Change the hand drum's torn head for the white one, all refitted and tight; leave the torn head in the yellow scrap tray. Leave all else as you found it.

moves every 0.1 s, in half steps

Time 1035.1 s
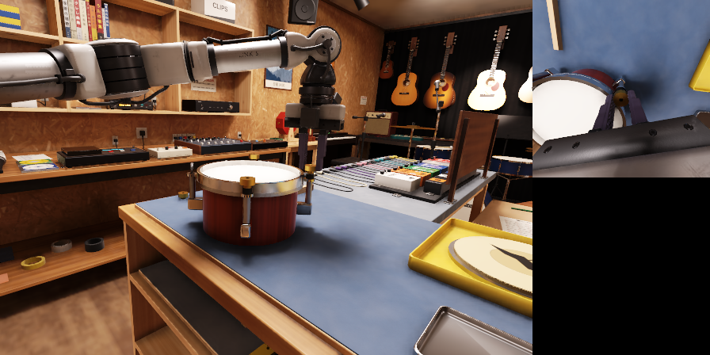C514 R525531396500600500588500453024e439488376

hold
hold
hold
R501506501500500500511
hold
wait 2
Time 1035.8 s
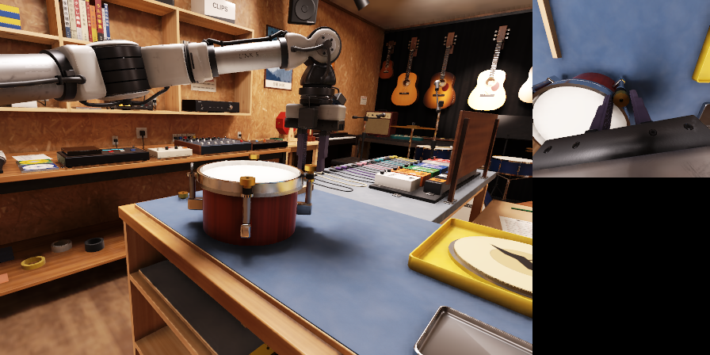C514 R525532396500600500586500449035e439489376

hold
hold
R499498499501476499500e496490502
R500500500500430500500
R499500501500398500500e500494500
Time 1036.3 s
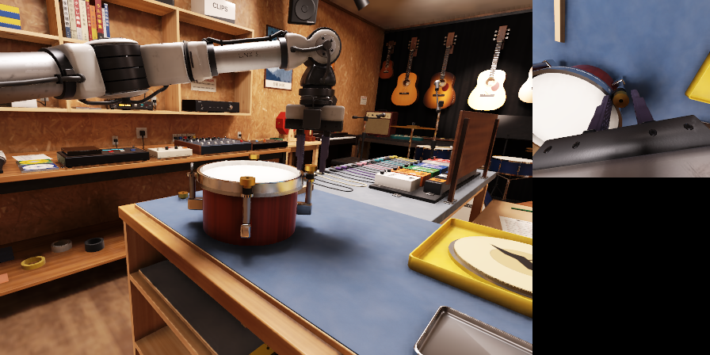C514 R525532396500600500598500481035e438488376

R500500500500386500500
R500500500499386499500e497492500
R500500500497386500500
R499500501499386501500
R500500500500386500500e501490499
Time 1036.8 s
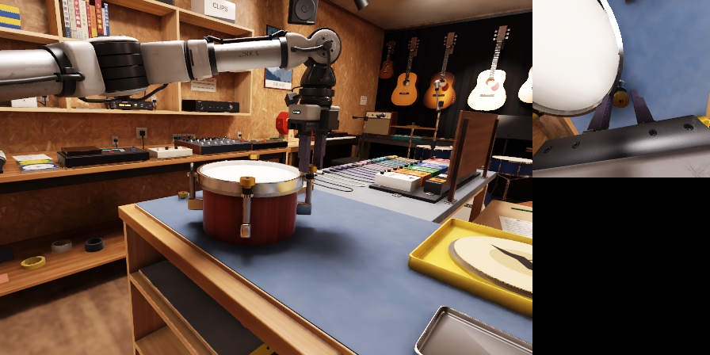C514 R525532396500600500564500577035e438487376

R500500500500386500500
R500498500499386499500
R500500500497386500500e501496499
R500500500499386501500
R500500500500386500500e499492499
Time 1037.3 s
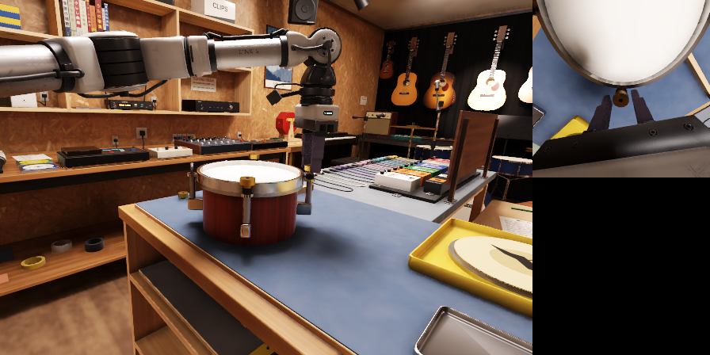C514 R525532396500600500463500593035e438485375

R500502500500386500500
R500500500497386500500e500488497
R500500500497386500500
R500498500500386500500
R499500499500386500500e499490499
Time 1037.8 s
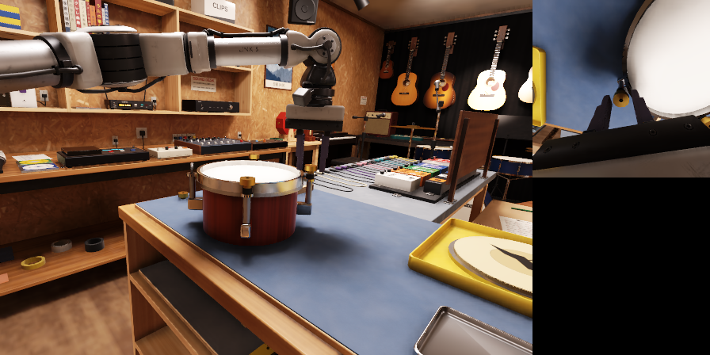C514 R525532396500600500401500512035e438483375

R500500500500386500500
R500500500499386501500e501492496
R500500500499386499500
R500500500499386499500e496488499
R500500500500412500465
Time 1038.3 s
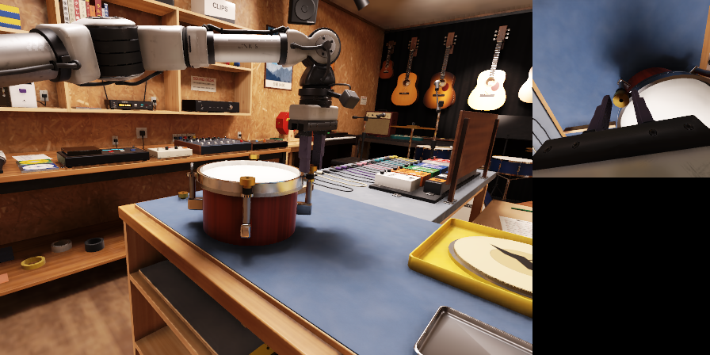C514 R525532396500600500433500426035e438480374

R500498500500456500500
hold
hold
hold
hold
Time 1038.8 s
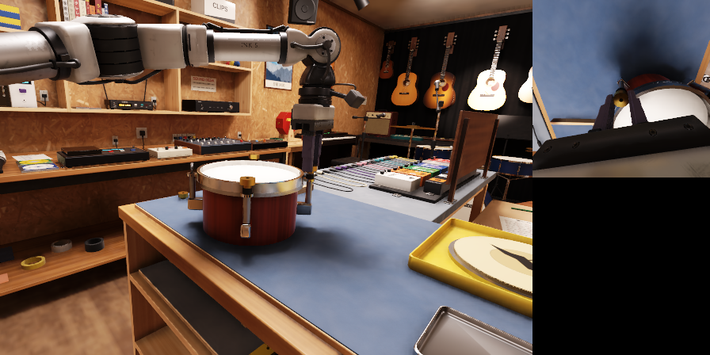C514 R525532396500600500449500414024e438480374

hold
hold
R500500500500528500500
R500500500500574500500e501506501
R500500500500608500500
R500500500501618501500e500508500
